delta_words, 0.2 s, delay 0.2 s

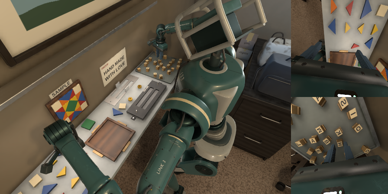R 98 740 1101, 0 100 1, -61 0 80, 26. L -256 638 265, -1 100 0, -77 -1 63, 110. Base. Camera 802, -1 73 68, 100 1 0

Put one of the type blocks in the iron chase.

R right 1 down 9 away 1 tipleft 1 L right 0
